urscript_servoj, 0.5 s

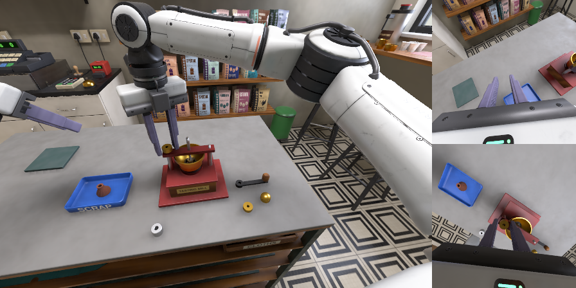R joints 107 10 -91 69 105 -98 -133, 511 -26 154, 0 0 -100, 23 -97 0, 35. L joints 119 48 -110 87 -72 55 2, 630 202 199, 51 -35 -79, -57 -82 0, 32. Torso joints 313. Base. Camera 150 -30 434, 73 -27 -63, -35 -94 0
servoj([1.8640, 0.1693, -1.5837, 1.1987, 1.8301, -1.7062, -2.3250]) # right
rq_move(186) # right
servoj([2.0764, 0.8293, -1.9176, 1.5210, -1.2648, 0.9598, 0.0353]) # left
rq_move(191) # left
set_torso([0.313])
set_base([0.000, 0.000, 0.0000])

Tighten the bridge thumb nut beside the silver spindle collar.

servoj([1.8642, 0.1698, -1.5847, 1.1988, 1.8309, -1.7052, -2.3053]) # right
rq_move(255) # right
set_base([0.000, 0.000, 0.0001])
